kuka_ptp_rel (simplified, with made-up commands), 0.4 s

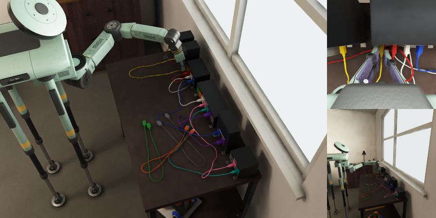R joints -48 96 80 95 94 88 135, 819 2 68, 26 -1 -97, -4 -100 0, 11. Torso joints 543. Base. Camera 262 -1377 1483, 19 61 -77, 94 -33 -3

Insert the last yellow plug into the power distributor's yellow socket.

GRIP(26.1)
